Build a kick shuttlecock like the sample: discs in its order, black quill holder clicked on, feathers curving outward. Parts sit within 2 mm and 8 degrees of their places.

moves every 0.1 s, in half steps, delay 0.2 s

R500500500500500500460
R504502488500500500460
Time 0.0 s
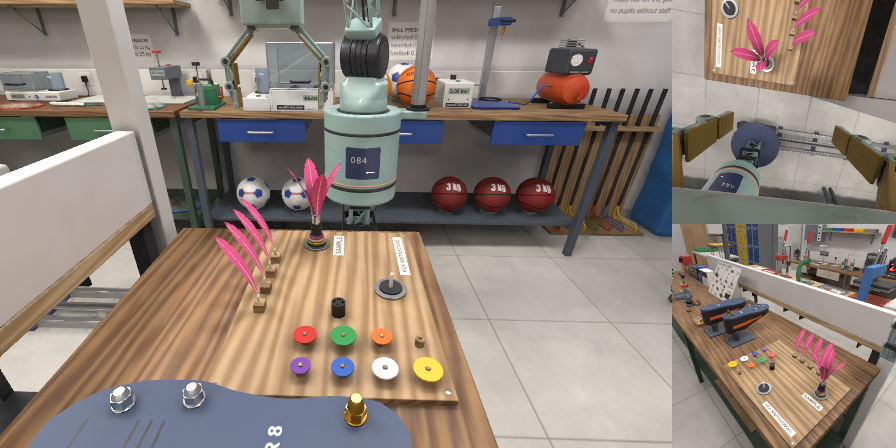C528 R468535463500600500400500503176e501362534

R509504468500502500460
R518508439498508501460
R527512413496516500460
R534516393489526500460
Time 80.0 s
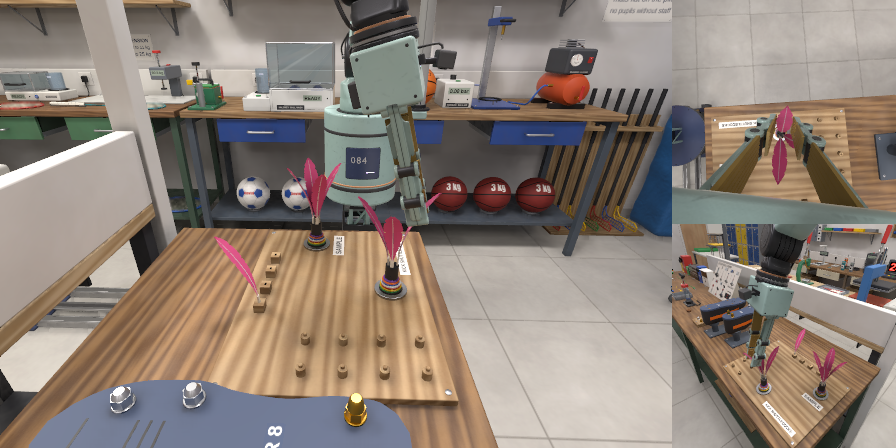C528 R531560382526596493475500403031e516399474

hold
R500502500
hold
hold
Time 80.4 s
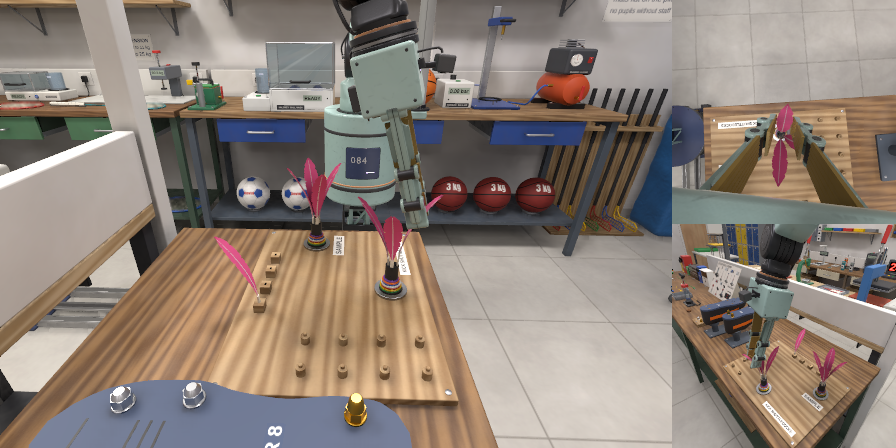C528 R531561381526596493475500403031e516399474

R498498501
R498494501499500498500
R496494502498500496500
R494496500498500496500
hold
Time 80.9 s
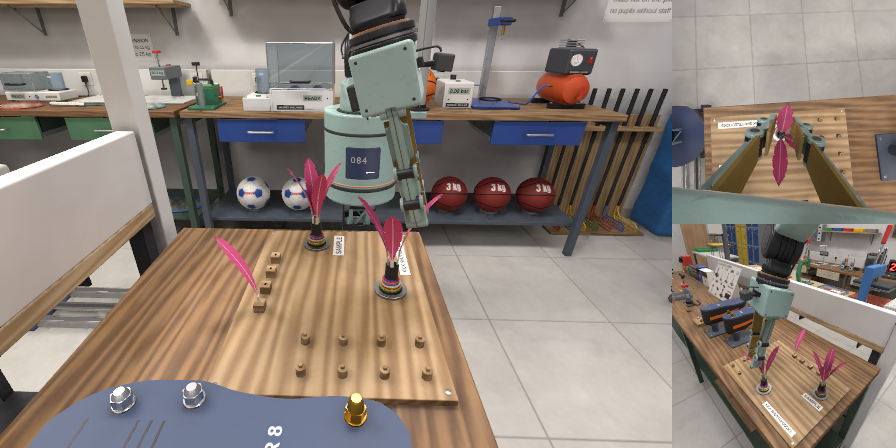C528 R531560382527596493475500403031e516399474

R500500500
hold
hold
hold
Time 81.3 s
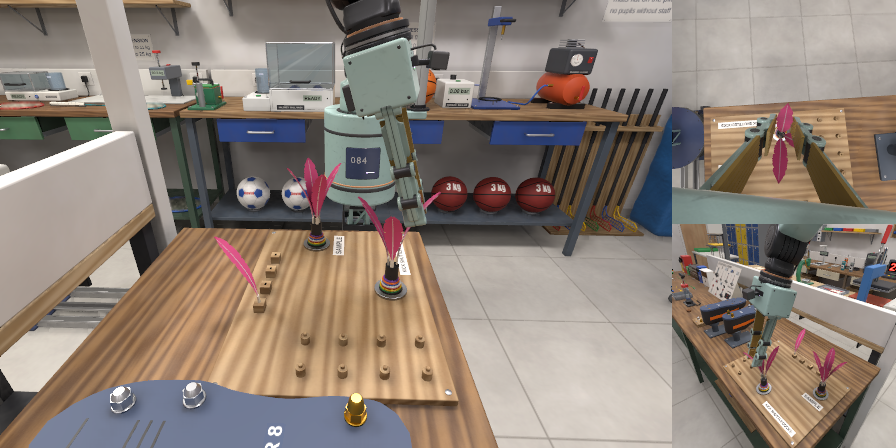C528 R530560382528596493475500403031e515399474

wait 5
R501502502
R501504502
R501506502
R500508500
R500508500
hold
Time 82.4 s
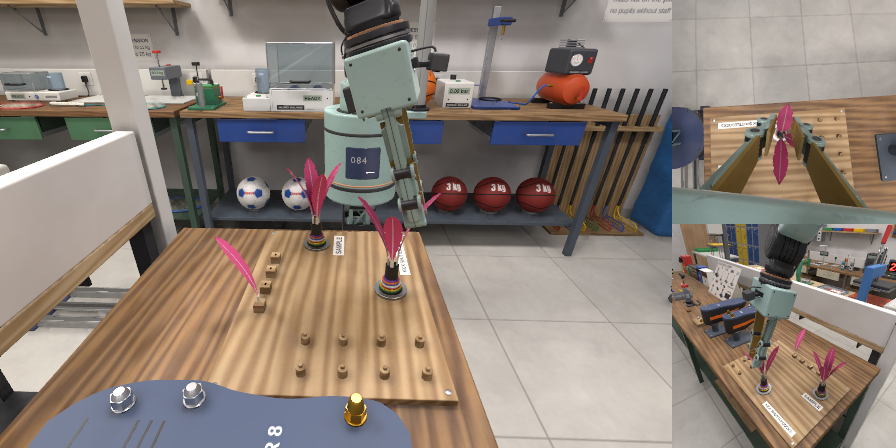C528 R530561382528596492475500403031e515399474

hold
hold
R498506501
R498512501
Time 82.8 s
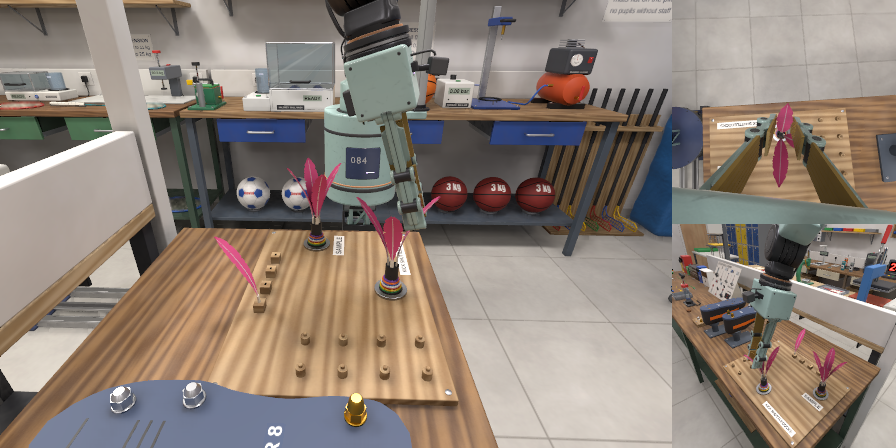C528 R530562382528596493475500403031e515400474

R500514500
R500512500500500500504
R500508500
hold
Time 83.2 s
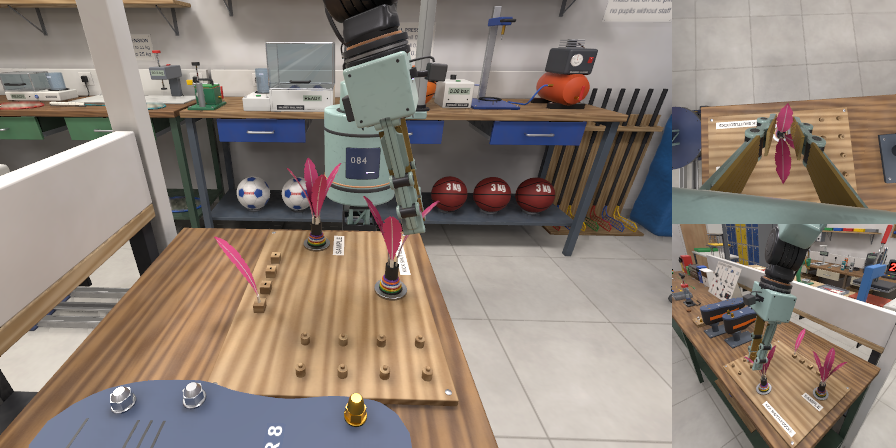C528 R530564382528596493475500403031e515401473

hold
R500498500
R496488502
R493476503500502500500
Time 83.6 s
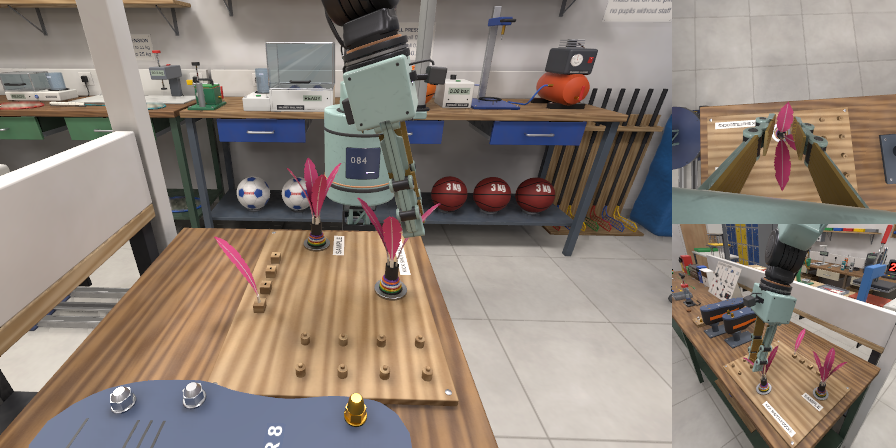C528 R530565382528596493475500403035e515401472

R484456502500506500500
R474444500501514502503
R462442496502528506500
R453454491504546509500
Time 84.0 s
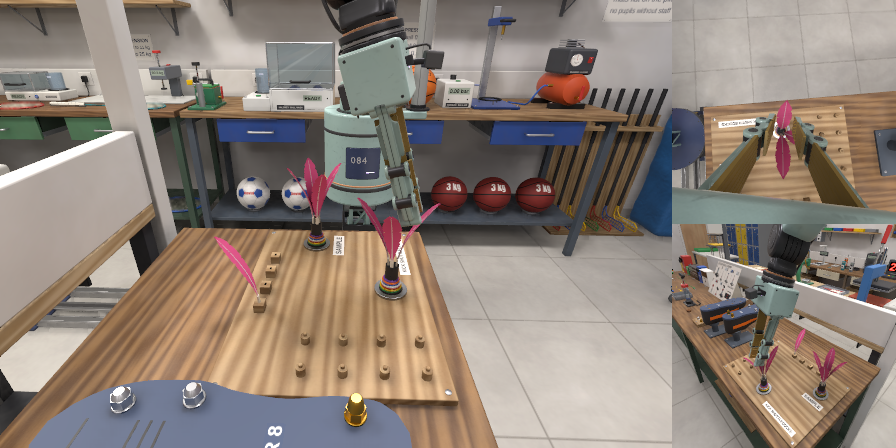C528 R528558382528596491472500404035e514398475

R446472483506560508500
R443484482505568507500
R444494480503570503500
R447498483502568504500
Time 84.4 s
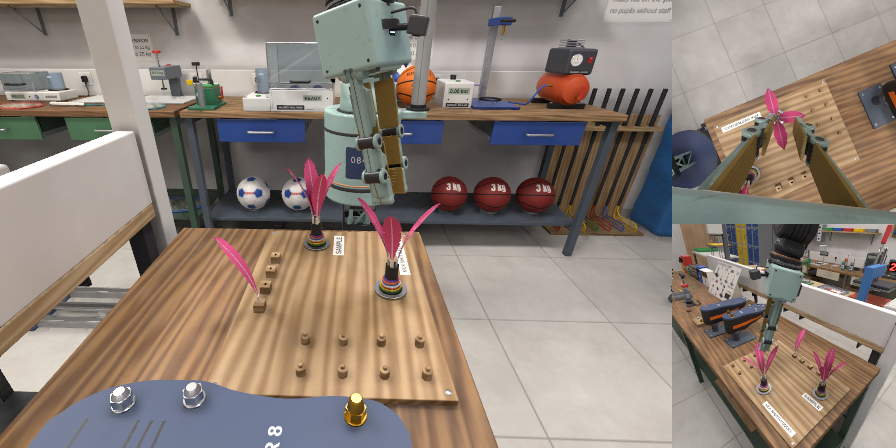C528 R517550380519597486440500420038e513392482

R448502485500568504500
R450504484499566503500
R451506486499566503500
R452506487501564502500
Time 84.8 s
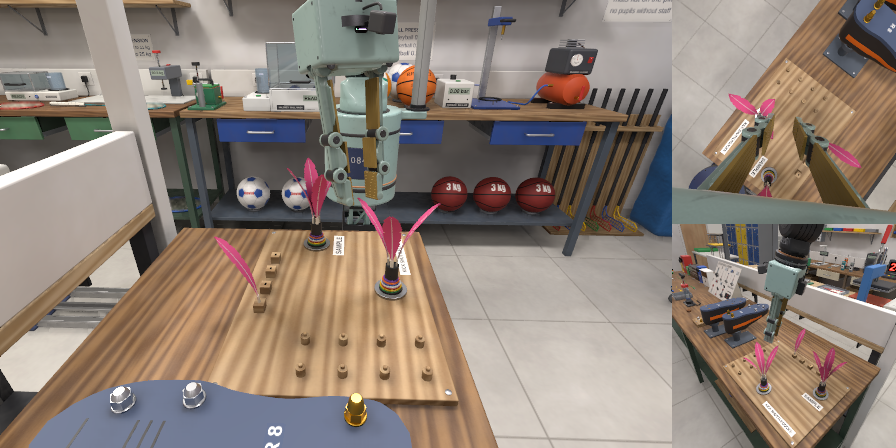C528 R506549376509598480408501460038e511391483

R454506489501562502500
R453504491499562503500
R453506491499562503500
R453504496499564503500
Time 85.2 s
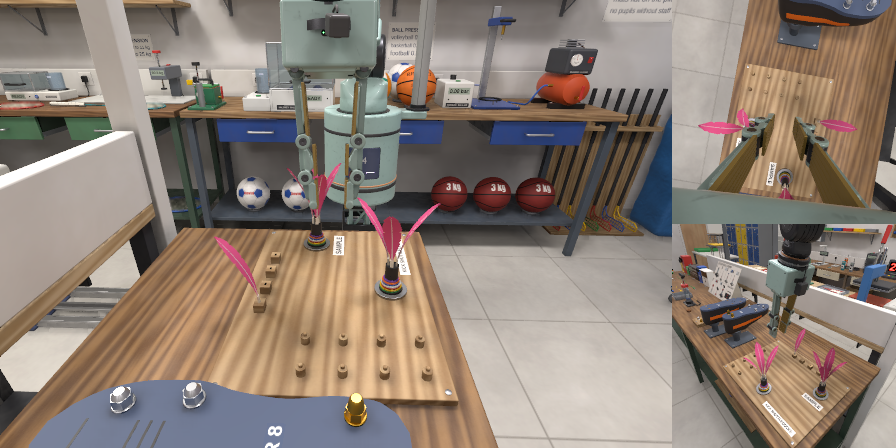C528 R496550373500598479400501506038e510392482

R451506496501566502500
R450506499501566502500
R447508498502568504500
R447510498500570504500
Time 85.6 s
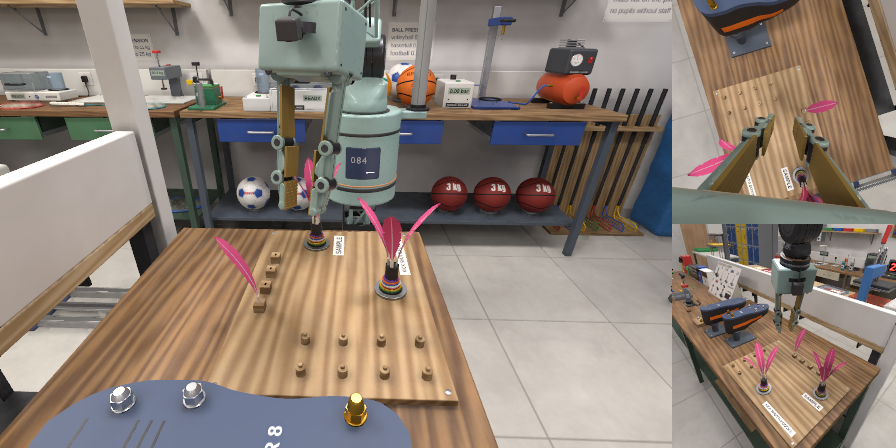C528 R485551372490598481414501552038e509394480

R447516498499572503500
R444520499499576503500
R445528497500574504500
R451536496502568504500
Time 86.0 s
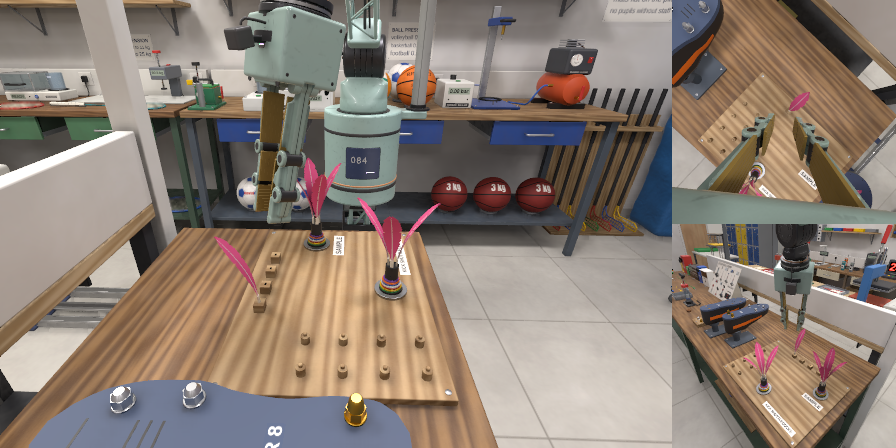C528 R476553372483598488446501584038e506399475

R460548497501556502500
R465558499499542503500
R474560500499524503500
R482550499499510503500
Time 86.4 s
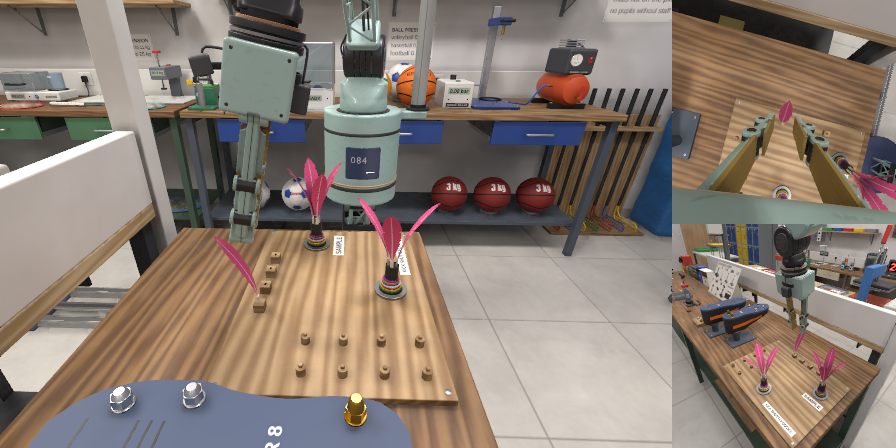C528 R465561371478598499493500600038e502409467

R489538500
R494528502
R496516502
hold
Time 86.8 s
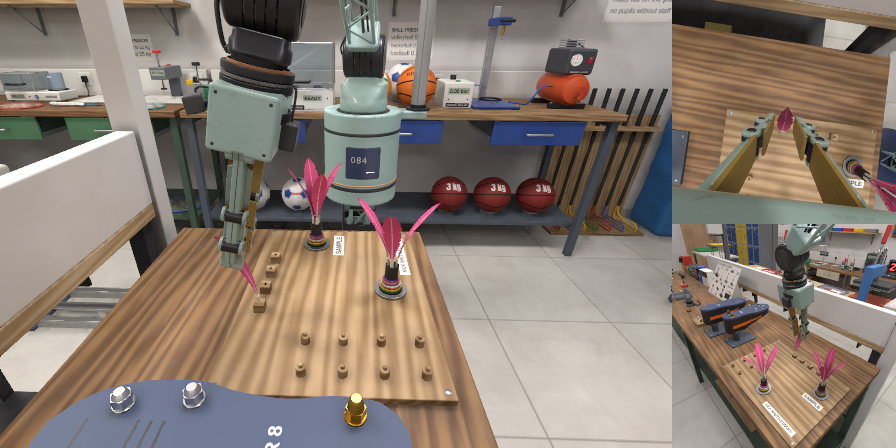C528 R461572371478597501505500600038e499417461

R500498500
hold
R500500500500500500493
hold
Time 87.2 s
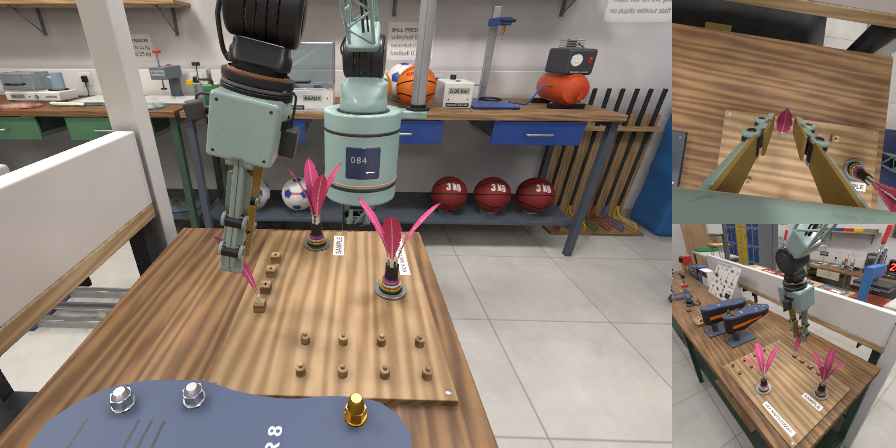C528 R460574371477597501504500600038e499418461

hold
hold
hold
R500496500
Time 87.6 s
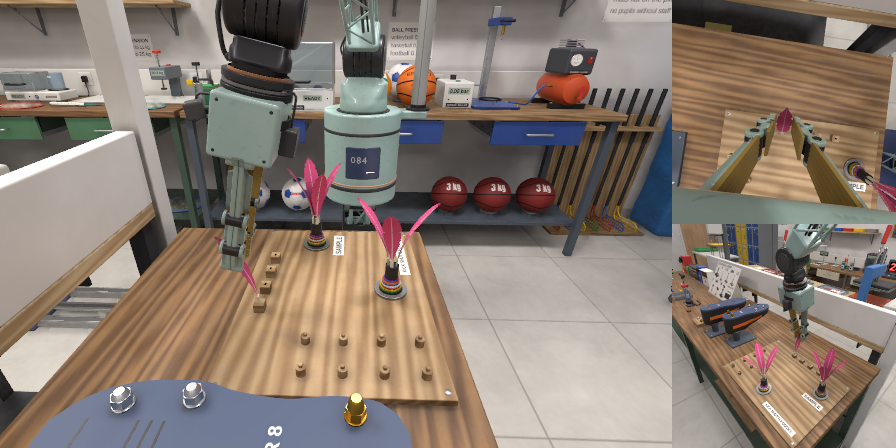C528 R460574371477597501504500600031e499418461

R500492500
R500490500
R500492500
R500496500
R500498500
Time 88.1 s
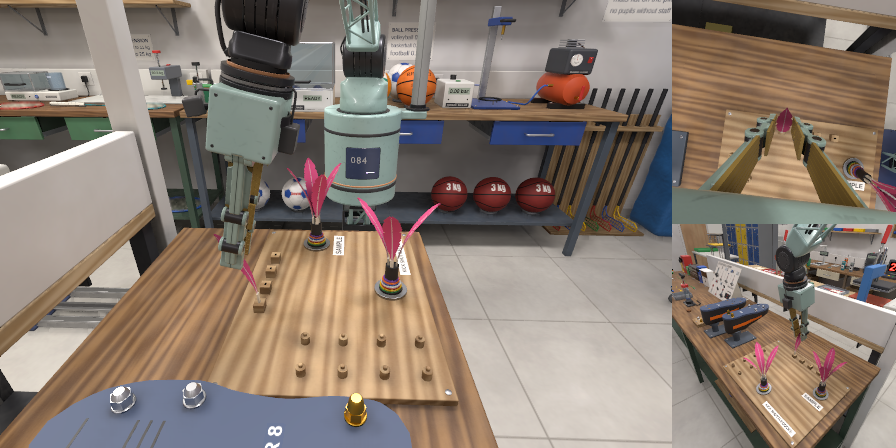C528 R460572371477597501504500600031e499417461

hold
hold
R500484500
R500466500500494500500
R511438500500476500500
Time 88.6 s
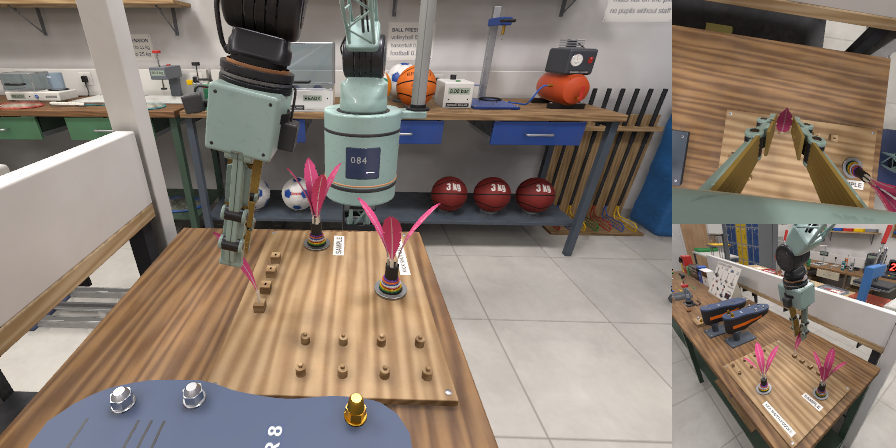C528 R460572371477597501504500600031e499417462

R521422498500454500500
R533416497500438500500
R539426499500428500500
R543444500502426499500
